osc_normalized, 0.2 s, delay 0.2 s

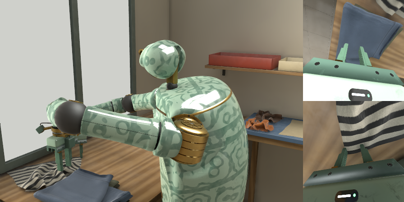R 563 -465 14, 1 0 -100, 97 26 1, 40. L 515 -37 168, 0 0 -100, -48 -88 0, 33. Base. Camera 233 1058 685, -3 -97 -25, -100 4 -1

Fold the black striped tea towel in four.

[0.000, 0.000, 0.000, 0.000, 0.000, 0.000, 0.38, 0.000, 0.000, 0.000, 0.000, 0.000, 0.000, 0.39, 0.000, 0.000, 0.000]
